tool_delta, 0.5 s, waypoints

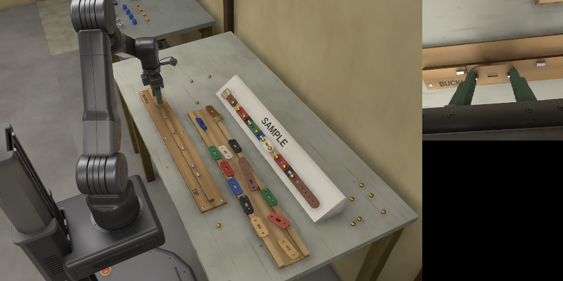R -266 950 1234, 0 100 0, 40 0 -92, 52. Base. Camera 1020, -4 70 71, 100 5 0

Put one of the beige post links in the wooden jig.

R496492503501499498490 B500500500
